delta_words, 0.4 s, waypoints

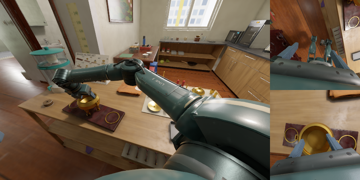R -302 370 435, 2 89 45, 100 0 -3, 74. L -299 161 44, 0 100 0, 80 0 60, 110. Base. Head -37 36. Camera 520, 0 59 81, 100 0 0

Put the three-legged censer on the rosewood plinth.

R down 7 near 1 tipaway 1 open 13 L right 1 near 1 B500500500 E501500
